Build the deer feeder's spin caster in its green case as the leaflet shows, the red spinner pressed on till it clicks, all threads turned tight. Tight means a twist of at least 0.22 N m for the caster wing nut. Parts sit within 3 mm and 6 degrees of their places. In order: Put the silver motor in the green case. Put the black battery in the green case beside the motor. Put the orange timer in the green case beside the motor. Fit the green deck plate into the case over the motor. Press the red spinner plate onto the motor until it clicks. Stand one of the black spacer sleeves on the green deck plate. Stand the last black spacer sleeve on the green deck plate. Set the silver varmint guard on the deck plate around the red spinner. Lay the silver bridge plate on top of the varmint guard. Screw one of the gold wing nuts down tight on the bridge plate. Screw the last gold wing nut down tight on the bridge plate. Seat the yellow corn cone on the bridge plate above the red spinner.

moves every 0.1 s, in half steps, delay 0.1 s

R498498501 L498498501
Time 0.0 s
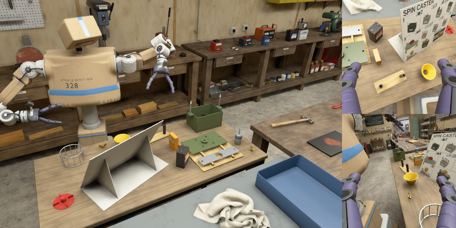C529 R358668546594507532530520407126t500426646i500574647e258673567 L492646580497573432405476478126t500575646i500426647e499615678

B500502502
B502508508
B503516516
L505498503 B505524524
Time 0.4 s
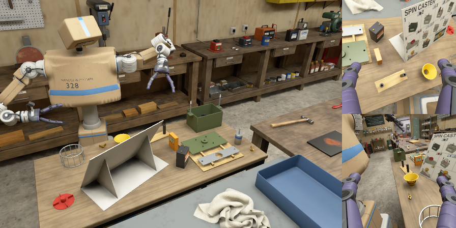C529 R362669546594507534532520408126t500426646i500574647e262673565 L495646582499573432406477476126t500575646i500426647e501614681

B506532533
B507540540
B508547547
B509554554
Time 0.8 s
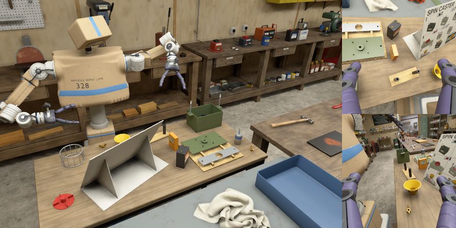C529 R391668547589507546544521412126t500426646i500574647e285673555 L518646600508573432410476464126t500575646i500426647e509614696

B510559559
B510565565
B511569569
B511573573
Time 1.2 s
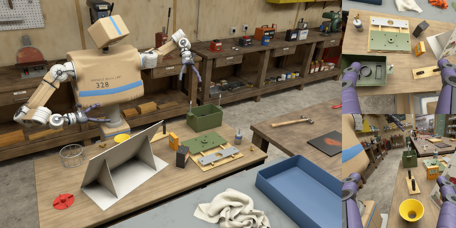C529 R427669554580507560557521421126t500426646i500574647e325673544 L543646627519573435416477450126t500575646i500426647e520614723

B511573573
B511574574
B511575576
B510574574
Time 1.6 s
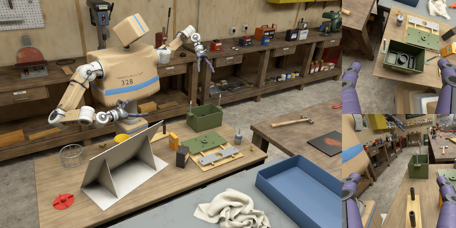C529 R471668572566507575573521434126t500426646i500574647e373673541 L570646668532573440429476434126t500575646i500426647e526615757

B510573572
B511570569
B510566567
B509560561
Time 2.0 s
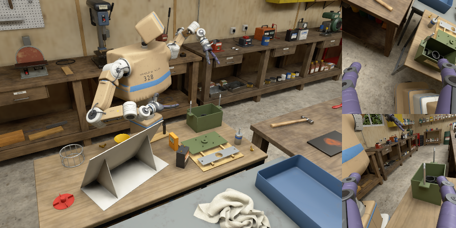C529 R509668597550507587584521450126t500426646i500574647e418673547 L587646711543573447443476421126t500575646i500426647e526615789

R493498496 B509557558
B509549549
B508544544
B506537536
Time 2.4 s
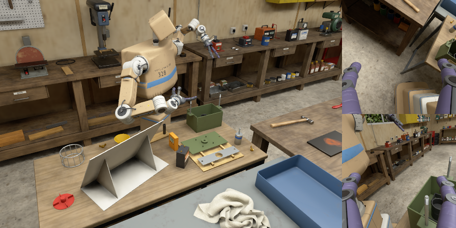C529 R532668620536507593591521463126t500426646i500574647e451673557 L593646744550573454456476414126t500575646i500426647e521614812

B505528529
B504521521
B502512512
hold
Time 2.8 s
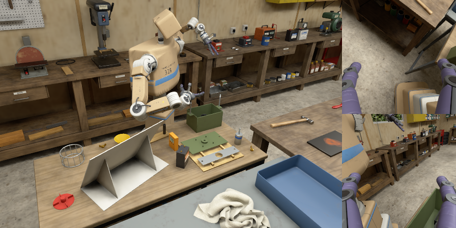C529 R541668631530507595593521469126t500426646i500574647e464673563 L594646759553573457461476411126t500575646i500426647e519614822

hold
hold
hold
hold
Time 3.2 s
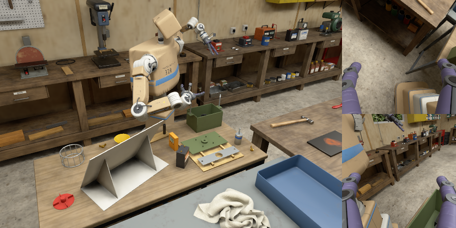C529 R541668631530507595593521469126t500426646i500574647e465673563 L593646759553573458461476411126t500575646i500426647e518614822

hold
hold
hold
R504496493493506502500t500509500i500491500
R514494487486512505500t500512500i500488500
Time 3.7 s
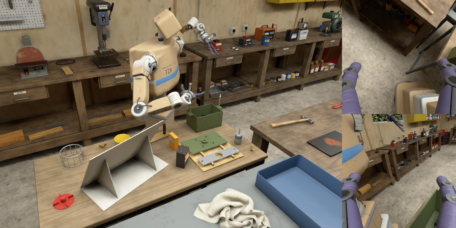C529 R541668631530507595593521469126t500426646i500573647e465673563 L594646759553573457461476411126t500575646i500426647e518614822

R533494469478518507500t500511500i500489500
R549498453475522510500t500508499i500490499
R565502438472524511500t500506500i500489500
R576506431472526511500t500505500i500489500
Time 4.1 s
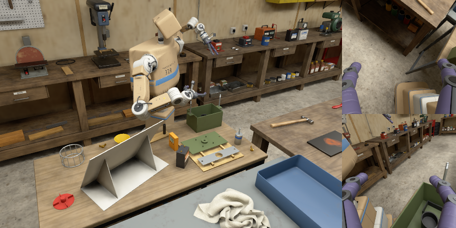C529 R550669624541523588586520454100t500441646i500557647e470667559 L594646759553573458461476411126t500575646i500426647e518614822

R578510429474526512500t500506500i500488500
R579512425474526514500t500507500i500489500
R577516427476526512500t500508500i500489500
R577518427476528512500t500508500i500495500e550454492
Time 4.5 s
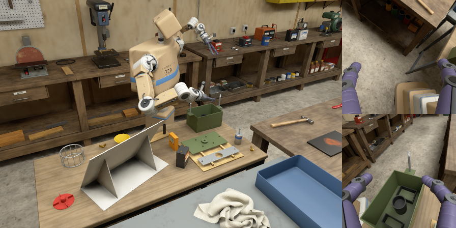C529 R567672608552542574575517436078t500449646i500544647e481659557 L594646759553573458461476411126t500575646i500426647e518614822

R577524427476528512500t500508500i500496500e549454496
R578526423476530512500t500508500
R573532426478528513500t500499500i500494499
R572536428480530513500t500513498i500476495
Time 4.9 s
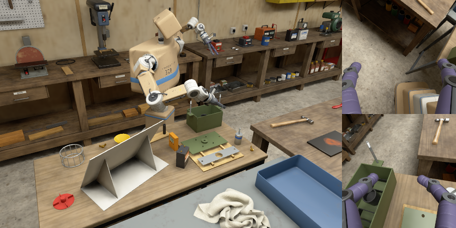C529 R583678593560557555560513421063t500459646i500539647e491651557 L594646759553573458461476411126t500575646i500426647e518614822

R570544427480532513500t500506499i500493499
R568550429480532513500t500502500i500507501
R560558435480534513500t500496501
R552566443482534514500
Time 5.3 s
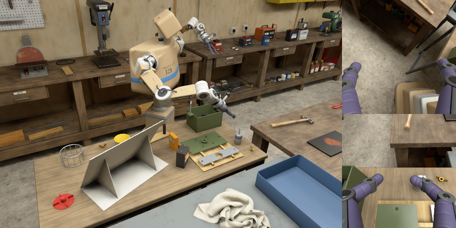C529 R597687577563569534542507409052t500463646i500532646e503647562 L594646759553573458461476411126t500575646i500426647e518614822

R535568459485530511500
R518556478488522507500
R504538491493514504500
hold
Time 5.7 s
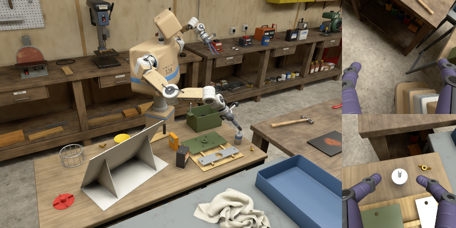C529 R604700569562577516524501403059t500462646i500538647e507649566 L594646759553573458461476411126t500575646i500426647e518615822

hold
hold
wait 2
R496496501
hold
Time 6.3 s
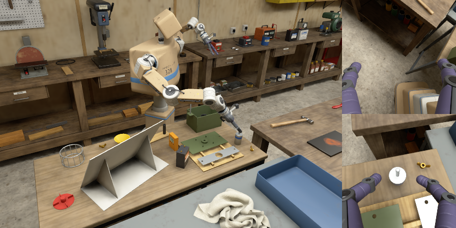C529 R604701569562577515523500403059t500462646i500538647e507649566 L594646759553573457461476411126t500575646i500426647e518615822

R496496501
R496496501
hold
hold
R504518501
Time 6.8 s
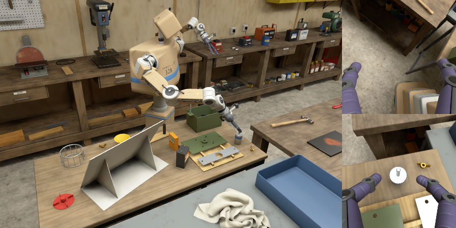C529 R604701569562577515523500403059t500462646i500538647e507649566 L594646759553573457461476411126t500575646i500426647e518615822

R509538504
R515556506
R515562506
R513556505
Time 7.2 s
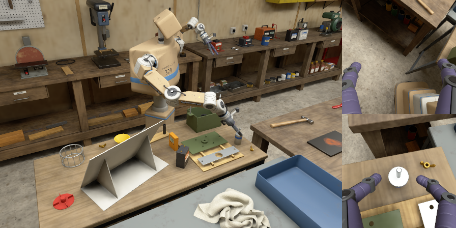C529 R607711570562577515523500403059t500462646i500538647e510652571 L594646759553573458461476411126t500575646i500426647e518615822

R509540504
R504520501
hold
hold
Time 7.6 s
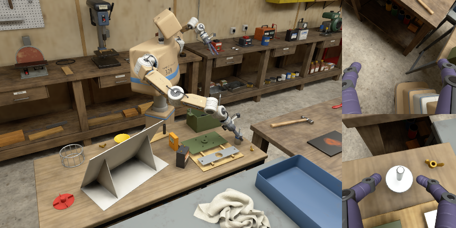C529 R609717571562577515523500403059t500462646i500538647e513654574 L594646759553573457461476411126t500575646i500426647e518615822

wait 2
R496496501t500506500i500494500
R494494500t500512500i500488500
Rt500512500i500488500
Rt500502499i500497499
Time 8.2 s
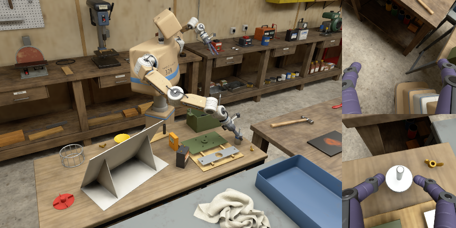C529 R609717571562577515523500403039t500472646i500528647e512654573 L594646759553573457461476411126t500575646i500426647e518615822

Rt500508498i500488497
Rt500517494i500477492
Rt500523492i500469488
hold
Ri500469488
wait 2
R496492499
R496474501500496498500
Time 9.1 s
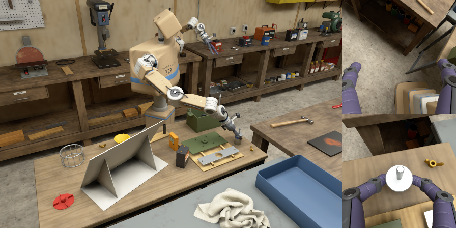C529 R609717571562577515523500403035t500474645i500525646e512654573 L594646759553573457461476411126t500575646i500426647e518615822

R495448505500492498500
R483424518500482498500
R467408533499470498500
R452410550500464498500
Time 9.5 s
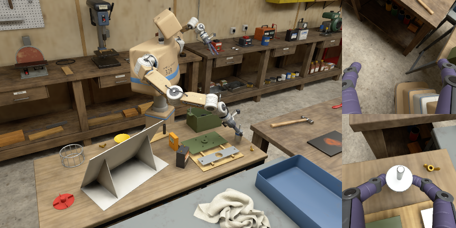C529 R607706573562576520531500405035t500474645i500525646e510650569 L594646759553573457461476411126t500575646i500426647e518615822

R443418560500462498500
R437428569502462499500
R435436570502462499500e477478476
R434446574502462500500e477468476
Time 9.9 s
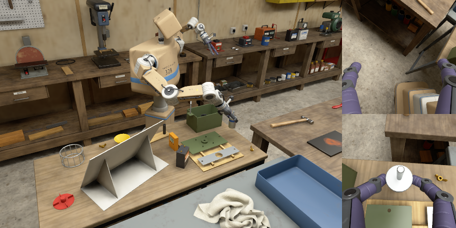C529 R596691586556575535554499416035t500474645i500525646e504647563 L594646759553573457461476411126t500575646i500426647e518615822

R431452575500462500500e478460474
R429458577502462500500e477458476
R426464578502462500500e483458479
R426470580501462502500e489464487
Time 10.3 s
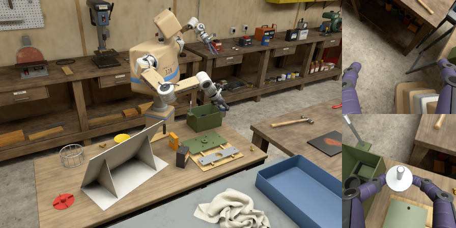C529 R582682601545575548574498432035t500474645i500525646e499639558 L594646759553573457461476411126t500575646i500426647e518615822

R426478580500460502500e496470493
R429492575500460502500e500482498
R438504567500462502500e505494503
R455518548501466504500e514504510
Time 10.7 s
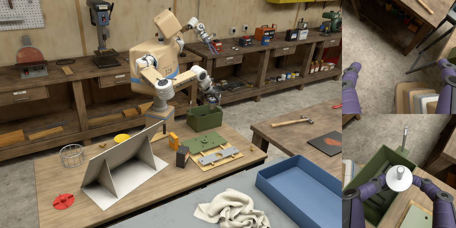C529 R568680617530576557589499454035t500474645i500525646e498635557 L594646759553573457461476411126t500575646i500426647e518615822

R472526528501474502500e516506508
R486518513500486502500e513504507
R493504502
R496496499500498500500
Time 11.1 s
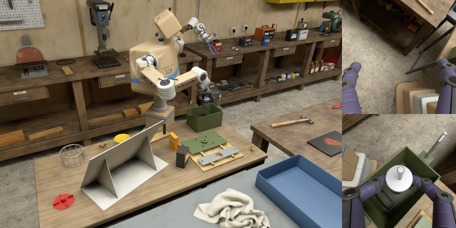C529 R563684623521577561595500468035t500474645i500525646e500636558 L594646759553573457461476411126t500575646i500426647e518615822

hold
hold
R497516497
R497538497498500501500
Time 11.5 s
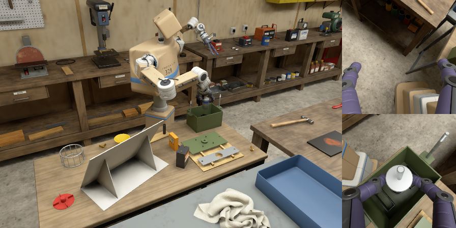C529 R563684623520577561595500469035t500474645i500525646e500637559 L594646759553573457461476411126t500575646i500426647e518615822

R497556497
R496562499
R496558499
R496544499
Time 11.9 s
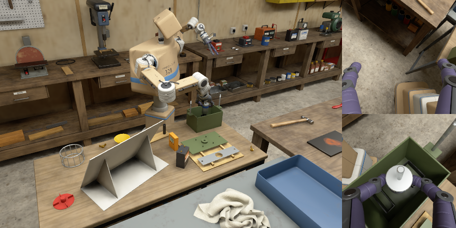C529 R563697623519578560595501469035t500474645i500525646e500643559 L594646759553573457461476411126t500575646i500426647e518615822

R496532499
R496528499
R498524500
R498522500
